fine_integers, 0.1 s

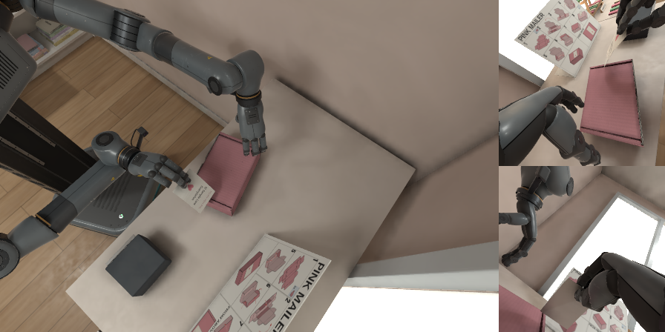R 583 -57 175, 82 -20 -53, 52 -12 85, 0, tips 17 40 122, 24 52 124, 6 52 124, -14 42 56. L 702 131 142, -11 19 -98, -49 84 22, 83, tips 17 3 124, 28 -96 125, 6 -96 125, -17 -96 121. Base. Camera 805 -254 878, -9 37 -92, 97 25 1
58305,-5651,17491,17558,13864,7647,0,1695,4044,12233,2397,5244,12432,560,5244,12392,-1351,4221,5623,70156,13099,14155,8049,-29594,-3278,8264,1668,307,12373,2809,-9619,12483,560,-9593,12498,-1702,-9624,12100,0,0,0

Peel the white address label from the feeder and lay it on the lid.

59961,-2738,17472,17358,14205,7833,0,1887,5059,11925,2304,4410,12097,560,4634,12070,-1338,4225,5614,70155,13097,14147,8047,-29590,-3271,8273,1684,230,12366,2825,-9664,12508,560,-9613,12498,-1740,-9639,12099,3,-1,-1
